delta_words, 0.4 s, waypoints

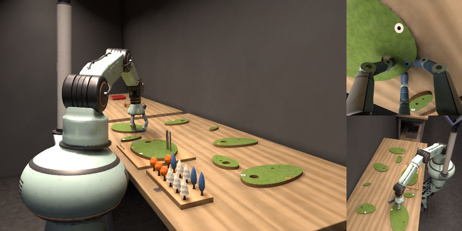R -215 395 1674, 0 100 0, 58 0 -82, 35, tips 0 -28 146, 23 17 146, -18 11 144. Base. Camera 397, -1 19 98, 100 4 0

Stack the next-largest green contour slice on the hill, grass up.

R up 34 near 1 tipaway 3 cw 4 tipleft 2 close 21t500516494i487487494m509492495
